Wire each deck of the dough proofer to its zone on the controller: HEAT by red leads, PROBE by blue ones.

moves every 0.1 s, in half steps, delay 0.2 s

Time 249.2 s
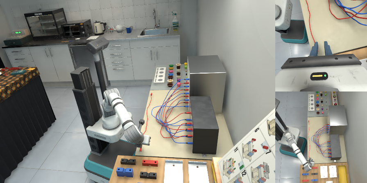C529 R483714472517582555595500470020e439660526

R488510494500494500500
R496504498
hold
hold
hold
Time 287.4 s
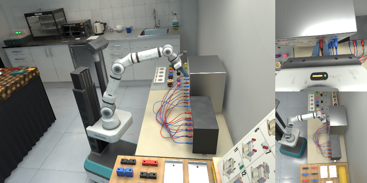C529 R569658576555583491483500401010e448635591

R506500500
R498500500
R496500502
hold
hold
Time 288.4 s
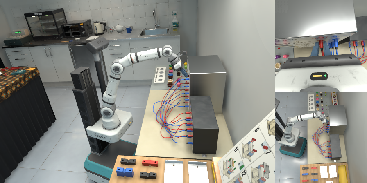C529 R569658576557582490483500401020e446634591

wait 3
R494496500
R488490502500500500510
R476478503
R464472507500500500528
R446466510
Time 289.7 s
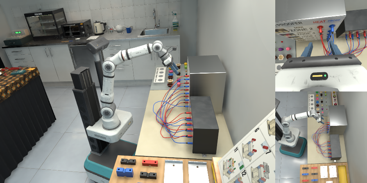C529 R550649579556582490483500401060e431630592

R413484515
R427488513
R448492508
R468494505
R486496503
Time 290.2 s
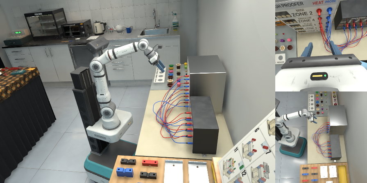C529 R528645583557582490483500401060e409627594

hold
hold
hold
hold
hold
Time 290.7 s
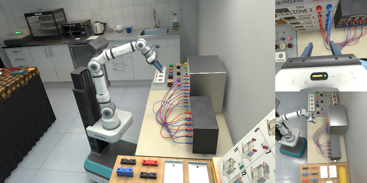C529 R525644583556582490483500401060e405628595

hold
hold
hold
hold
hold
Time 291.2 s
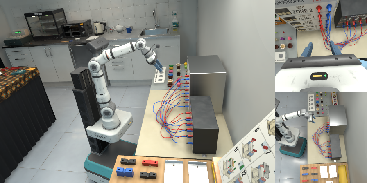C529 R525644583556582490483500401060e405628595

done
